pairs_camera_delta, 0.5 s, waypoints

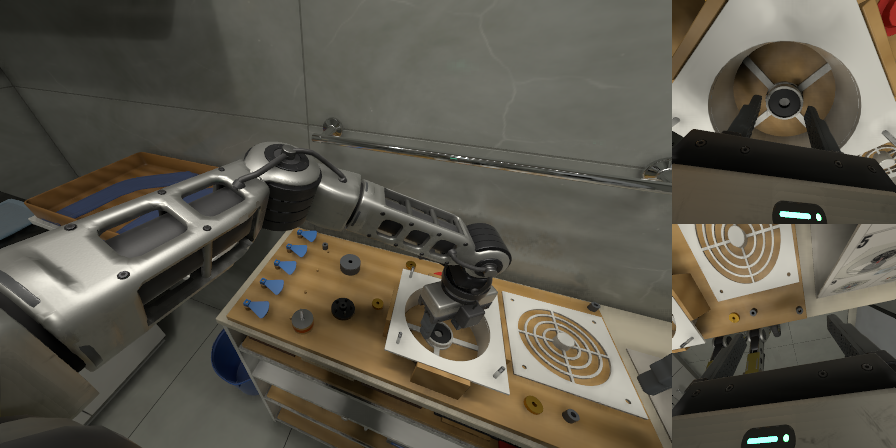R 446 209 300, 0 77 63, 94 22 -27, 110. L 204 198 495, 0 77 63, 96 -17 21, 59. Base. Camera 1322, 0 -77 -63

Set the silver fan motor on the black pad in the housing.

R: position x=+0 y=+0 z=+0 | L: position x=-71 y=-51 z=-29 grip=+1
